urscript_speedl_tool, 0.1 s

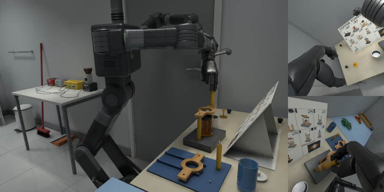R 329 246 978, 1 100 0, -18 0 -98, 9, tips 14 32 124, 25 57 126, 6 57 125, -10 42 56, -22 42 51. L 381 86 1272, 0 100 0, -86 0 51, 70, tips 15 -4 124, 24 -89 126, 6 -90 126, -10 -40 66, -22 -39 59. Base. Camera 503, -1 27 96, 100 5 0

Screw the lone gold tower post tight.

speedl(in_tool([0.000, 0.000, 0.000, 0.00, -0.01, -0.36]), a=5) # right
rq_move(231) # right
set_thumb([-0.015, -0.046, 0.006]) # right
set_index([0.005, 0.025, 0.005]) # right
set_middle([0.000, 0.015, 0.005]) # right
set_ring([0.000, 0.000, 0.000]) # right
set_little([0.000, 0.000, 0.000]) # right
speedl(in_tool([0.000, 0.000, 0.000, 0.00, 0.00, 0.00]), a=5) # left
rq_move(68) # left
set_thumb([0.000, 0.000, 0.000]) # left
set_index([0.000, 0.000, 0.000]) # left
set_middle([0.000, 0.000, 0.000]) # left
set_ring([0.000, 0.000, 0.000]) # left
set_little([0.000, 0.000, 0.000]) # left
set_base([0.000, 0.000, 0.00])
